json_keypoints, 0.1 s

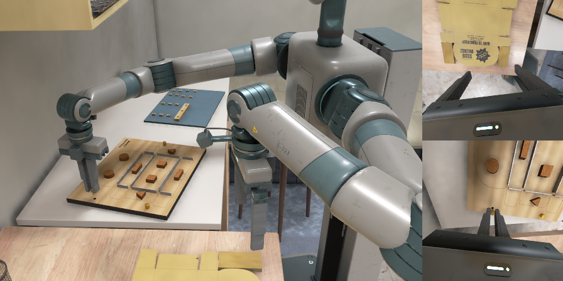R 730 -20 61, 0 0 -100, -90 43 0, 12. L 355 366 207, 0 0 -100, 0 -100 0, 128. Base. Camera 516 980 761, -12 -86 -50, -99 16 -3
{"right": {"points": [730.4, -19.4, 181.1, 744.2, -26.4, 61.0, 715.5, -12.7, 61.1]}, "left": {"points": [354.9, 366.1, 326.6, 355.0, 291.6, 206.9, 354.8, 439.6, 206.3]}, "base": [0.0, 0.0, 0.000]}

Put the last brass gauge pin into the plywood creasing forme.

{"right": {"points": [730.3, -19.9, 175.0, 739.1, -24.2, 55.0, 721.1, -15.6, 55.0]}, "left": {"points": [355.0, 365.9, 326.7, 355.0, 291.3, 207.1, 354.7, 439.3, 206.4]}, "base": [0.3, 0.1, 0.000]}
